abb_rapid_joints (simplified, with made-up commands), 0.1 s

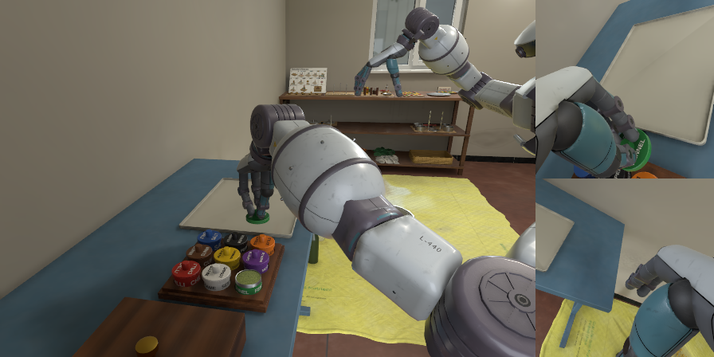R joints 117 76 -43 126 -97 97 -135, 591 -363 1117, 0 0 -100, 100 0 0, 119, tips 21 -14 152, 30 130 154, 6 130 155. L joints 98 60 -49 107 77 -73 7, 769 289 910, 0 0 -100, -84 54 0, 3, tips 21 -46 153, 35 -69 155, 9 -70 154. Torso joints 285. Base. Camera 439 960 1265, 39 -85 -35, -91 -40 -2
T_ROB_R: MoveAbsJ [117.0,76.2,-43.0,126.0,-96.9,97.2,-134.9], v10, fine, tool0;
T_ROB_R: g_MoveTo 119.0;
T_ROB_R: Set_thumb [21.3,-13.5,151.9];
T_ROB_R: Set_index [30.0,129.6,153.6];
T_ROB_R: Set_middle [5.7,130.2,154.5];
T_ROB_L: MoveAbsJ [98.4,60.1,-49.2,106.7,76.8,-72.5,7.4], v10, fine, tool0;
T_ROB_L: g_MoveTo 3.3;
T_ROB_L: Set_thumb [20.6,-46.0,153.4];
T_ROB_L: Set_index [34.7,-69.3,154.9];
T_ROB_L: Set_middle [8.6,-70.0,154.1];
Set_torso [284.6];
Set_base [0.0,0.0,0.0];

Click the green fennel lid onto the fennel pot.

T_ROB_R: MoveAbsJ [116.9,76.2,-43.0,126.0,-97.0,97.3,-134.9], v10, fine, tool0;
T_ROB_L: MoveAbsJ [96.3,66.0,-47.5,106.6,81.4,-70.7,2.4], v400, fine, tool0;
T_ROB_L: g_MoveTo 0.0;
T_ROB_L: Set_thumb [22.6,-56.0,150.4];
T_ROB_L: Set_index [32.7,-61.7,152.0];
T_ROB_L: Set_middle [9.0,-66.3,152.3];
